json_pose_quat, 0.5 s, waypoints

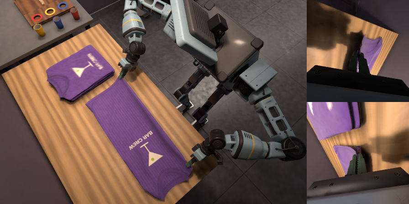R 517 -285 62, 65 3 -76, -76 -2 -65, 3. L 534 346 62, 65 1 -76, 76 0 65, 7. Base. Camera 785 355 1114, -27 -33 -90, -79 61 1
{"right": {"position": [0.517, -0.285, 0.062], "rotation": [0.252, -0.672, 0.654, -0.240], "gripper": 0.003}, "left": {"position": [0.534, 0.346, 0.062], "rotation": [0.241, 0.662, 0.665, 0.247], "gripper": 0.007}, "base": [0.000, 0.000, 0.000]}

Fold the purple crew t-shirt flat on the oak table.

{"right": {"position": [0.503, -0.285, 0.041], "rotation": [0.238, -0.674, 0.661, -0.231], "gripper": 0.001}, "left": {"position": [0.521, 0.346, 0.041], "rotation": [0.232, 0.666, 0.668, 0.237]}}
